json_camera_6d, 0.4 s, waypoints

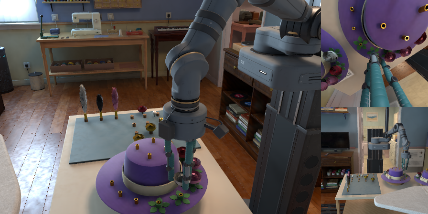R 55 181 685, 0 91 41, -27 -39 88, 38. Camera 1336, 0 -91 -41
{"arm": {"position": [0.055, 0.181, 0.685], "rotation": [-0.964, 0.106, -0.245, -0.267, -0.395, 0.879], "gripper": 0.038}}

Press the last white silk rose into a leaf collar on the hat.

{"arm": {"position": [0.054, 0.189, 0.688], "rotation": [-0.964, 0.105, -0.246, -0.268, -0.398, 0.877], "gripper": 0.030}}
